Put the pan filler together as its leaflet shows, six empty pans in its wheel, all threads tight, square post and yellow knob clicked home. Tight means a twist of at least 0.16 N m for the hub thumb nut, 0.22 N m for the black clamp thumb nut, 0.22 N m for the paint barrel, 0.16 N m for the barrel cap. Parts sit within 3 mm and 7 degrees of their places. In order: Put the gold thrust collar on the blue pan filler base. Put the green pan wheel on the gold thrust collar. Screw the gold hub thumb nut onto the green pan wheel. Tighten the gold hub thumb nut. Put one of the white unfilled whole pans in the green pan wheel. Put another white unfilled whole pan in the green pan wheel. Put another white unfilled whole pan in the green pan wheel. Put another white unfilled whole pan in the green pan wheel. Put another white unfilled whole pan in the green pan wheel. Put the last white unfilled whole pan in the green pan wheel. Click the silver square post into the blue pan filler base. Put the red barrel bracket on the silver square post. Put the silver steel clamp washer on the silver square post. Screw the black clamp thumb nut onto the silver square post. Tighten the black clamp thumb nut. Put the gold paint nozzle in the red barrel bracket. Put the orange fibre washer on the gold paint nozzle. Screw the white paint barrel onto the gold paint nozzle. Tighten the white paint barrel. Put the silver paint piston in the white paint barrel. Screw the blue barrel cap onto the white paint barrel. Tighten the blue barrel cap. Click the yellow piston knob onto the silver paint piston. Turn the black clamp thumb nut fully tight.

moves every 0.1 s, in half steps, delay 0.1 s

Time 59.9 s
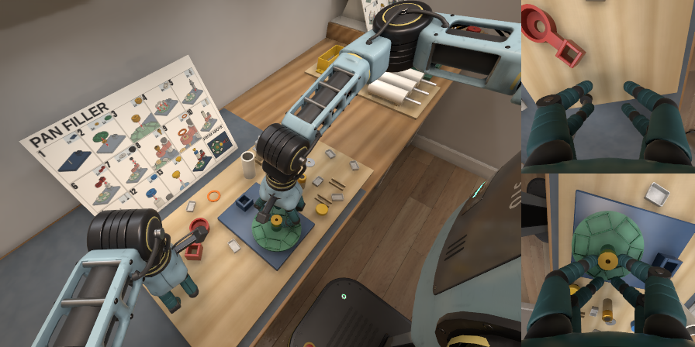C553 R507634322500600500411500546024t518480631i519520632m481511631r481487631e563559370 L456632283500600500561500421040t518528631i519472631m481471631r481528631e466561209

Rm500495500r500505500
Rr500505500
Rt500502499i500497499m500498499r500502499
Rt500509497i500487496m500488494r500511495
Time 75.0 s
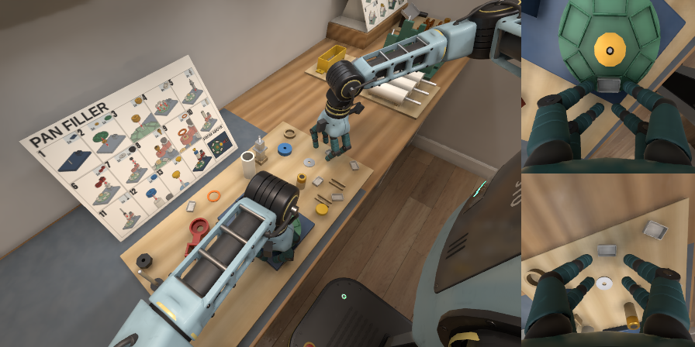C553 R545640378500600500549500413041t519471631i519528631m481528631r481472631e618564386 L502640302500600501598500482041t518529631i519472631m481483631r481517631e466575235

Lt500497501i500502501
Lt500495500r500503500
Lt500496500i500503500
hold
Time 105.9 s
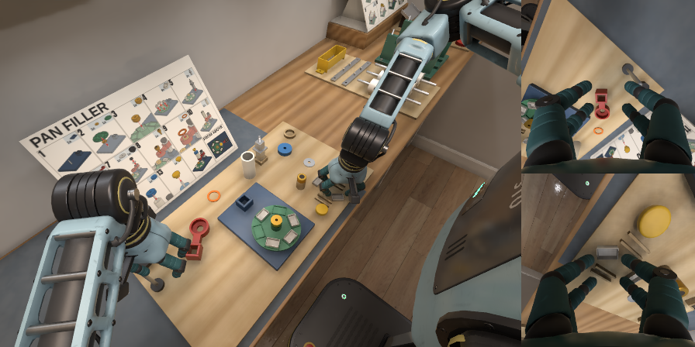C553 R547645347500598519400500501035t519474631i519525631m481525631r481475631e592553386 L451619289500600500400500506043t518530631i519471631m481471631r481529631e467572214

Rt500505500i500495500m500496500r500504500
R502500500i500499500m500496500r500504500
Rt500499500m500496501
Rt500499500m500496501r500504501
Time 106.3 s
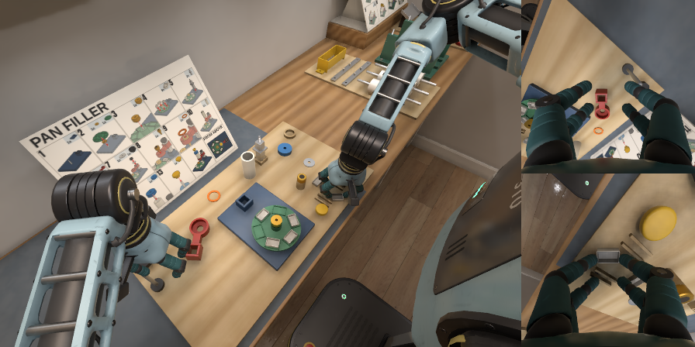C553 R547646347500598519400500501028t519479631i519522632m481520631r481479631e592554386 L451619289500600500400500506043t518530631i519471631m481471631r481529631e467572214

Rm500495500r500504500
Rm500494500r500504501
Rm500494500r500505500
Rm500494500r500505500
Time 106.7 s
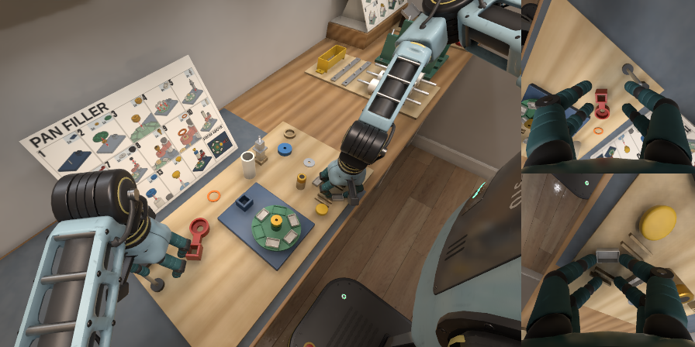C553 R547646347500598519400500501029t519477631i519522631m481515631r481484631e592554386 L451619289500600500400500506043t518530631i519471631m481471631r481529631e467572214

Rm500494500r500506500
Rm500494500r500505500
Rm500494500r500505500
Rr500506500
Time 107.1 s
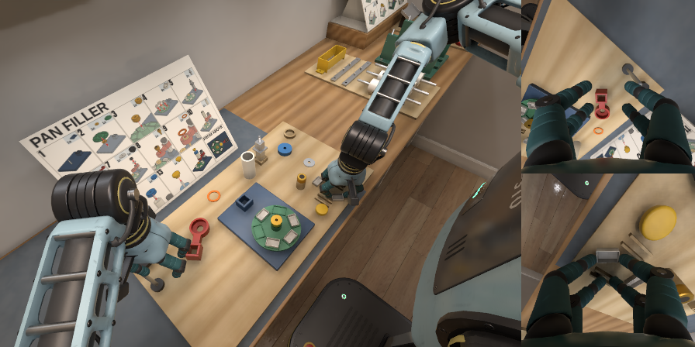C553 R547646347500598519400500501029t519477631i519522631m481508631r481490631e592554386 L451619289500600500400500506043t518530631i519471631m481471631r481529631e467572214

Rt500503500i500496499m500497499r500503499
Rt500506498i500491497m500493496r500507496
Rt500506498i500490497m500492495
Rt500507498i500490497m500491496r500508496
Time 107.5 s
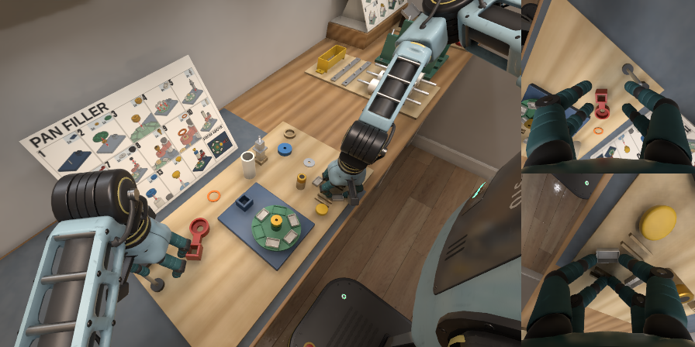C553 R547646347500598519400500501027t519478631i519522631m481506632r481492632e592554386 L451619289500600500400500506043t518530631i519471631m481471631r481529631e467572214

hold
hold
R502494498t500506499
R500484498
R496462497502504500500
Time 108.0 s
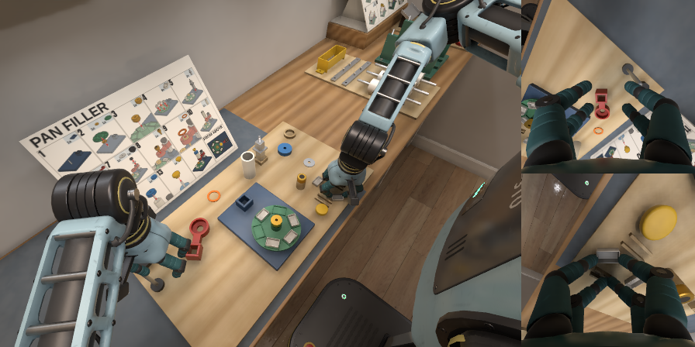C553 R547646347500598519400500501026t519479631i519521631m481504631r481493631e592554386 L451619289500600500400500506043t518530631i519471631m481471631r481529631e467572214

R485442495502508500500
R452434484500510500500
R418440471500512500500
R388458460500514500500
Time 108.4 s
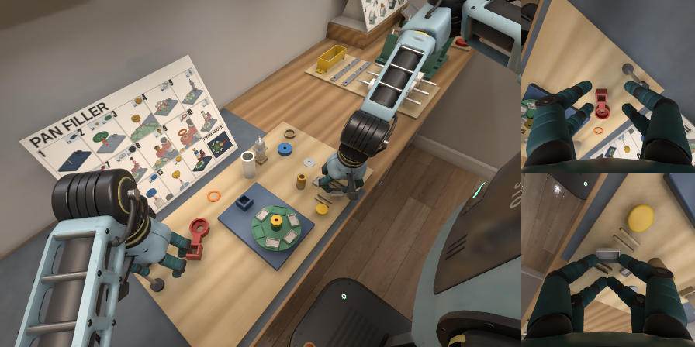C553 R544637346500598519400499504026t519479631i519521631m481504631r481493631e591550385 L451619289500600500400500506043t518530631i519471631m481471631r481529631e467572214

R373476455500516500500
R371492452500516500500
R377502454500516502500
R403518463500514502500
